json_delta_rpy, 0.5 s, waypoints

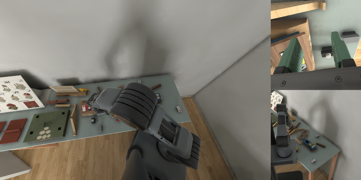R 86 468 126, 0 -1 -100, -79 -61 1, 50. Base. Head 24 61. Camera 1 193 775, 45 20 -87, 40 -92 0

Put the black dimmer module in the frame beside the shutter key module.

{"arm": {"position": {"x": -83.2, "y": 79.0, "z": -21.1}, "rotation": {"roll": 0.4, "pitch": 0.0, "yaw": 2.0}}, "base": {"forward": 0.1, "left": 0.0, "turn_left": 0.0}}
